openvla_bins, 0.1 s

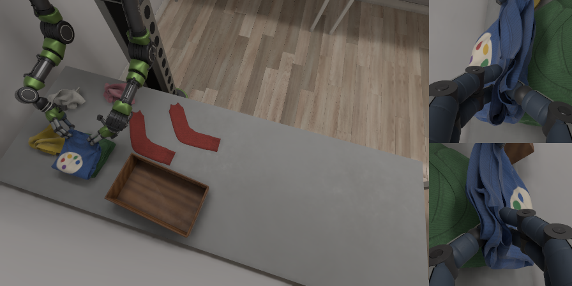R -726 -42 1001, 51 85 12, -15 23 -96, 1, tips 0 -11 147, 12 7 147, -12 9 147. L -602 -7 989, -85 48 24, 15 -22 96, 0, tips 0 9 146, 12 -6 147, -12 -6 147. Base. Camera 1835, 1 -34 -94

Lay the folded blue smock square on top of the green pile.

128 128 133 128 128 128 0 128 128 128 128 128 128 128 128 128 128 128 133 128 128 128 0 128 128 128 128 128 128 128 128 128 128 128 128
